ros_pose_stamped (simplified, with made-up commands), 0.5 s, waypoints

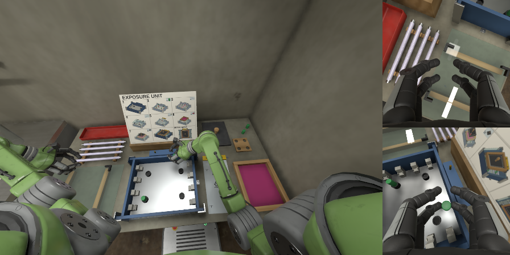R 435 70 143, 20 66 -72, 96 -29 0, 16, tips 18 -16 146, 18 16 147, -18 17 147, -18 -17 147. L 413 543 170, 15 -40 -91, -93 -36 0, 25, tips 18 21 146, 18 -20 146, -18 -20 146, -18 20 146. Base. Camera 108 -4 767, 63 -5 -78, -8 -100 0
right_pose: {position: {x: 0.4348, y: 0.0695, z: 0.1434}, orientation: {x: -0.746, y: -0.552, z: -0.298, w: 0.221}}
right_gripper: {position: 0.0157}
right_thumb: {thumb_x: 0.0184, thumb_y: -0.0158, thumb_z: 0.1463}
right_index: {index_x: 0.0184, index_y: 0.0159, index_z: 0.1466}
right_middle: {middle_x: -0.0184, middle_y: 0.0166, middle_z: 0.1468}
right_ring: {ring_x: -0.0184, ring_y: -0.0167, ring_z: 0.1469}
left_pose: {position: {x: 0.4130, y: 0.5425, z: 0.1696}, orientation: {x: 0.805, y: -0.551, z: 0.179, w: 0.123}}
left_gripper: {position: 0.0249}
left_thumb: {thumb_x: 0.0184, thumb_y: 0.0206, thumb_z: 0.1463}
left_index: {index_x: 0.0184, index_y: -0.0203, index_z: 0.1462}
left_middle: {middle_x: -0.0184, middle_y: -0.0203, middle_z: 0.1462}
left_ring: {ring_x: -0.0184, ring_y: 0.0203, ring_z: 0.1462}
base: {forward: 0.0000, left: 0.0000, turn_left: 0.000}

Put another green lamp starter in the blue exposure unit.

right_pose: {position: {x: 0.3942, y: 0.2028, z: 0.1108}, orientation: {x: -0.671, y: -0.640, z: -0.270, w: 0.259}}
right_gripper: {position: 0.0161}
right_thumb: {thumb_x: 0.0184, thumb_y: -0.0160, thumb_z: 0.1463}
right_index: {index_x: 0.0184, index_y: 0.0162, index_z: 0.1467}
right_middle: {middle_x: -0.0184, middle_y: 0.0106, middle_z: 0.1448}
right_ring: {ring_x: -0.0184, ring_y: -0.0107, ring_z: 0.1449}
left_pose: {position: {x: 0.4129, y: 0.5426, z: 0.1696}, orientation: {x: 0.805, y: -0.551, z: 0.179, w: 0.124}}
left_gripper: {position: 0.0251}
left_thumb: {thumb_x: 0.0184, thumb_y: 0.0208, thumb_z: 0.1463}
left_index: {index_x: 0.0184, index_y: -0.0207, index_z: 0.1463}
left_middle: {middle_x: -0.0184, middle_y: -0.0207, middle_z: 0.1463}
left_ring: {ring_x: -0.0184, ring_y: 0.0207, ring_z: 0.1463}
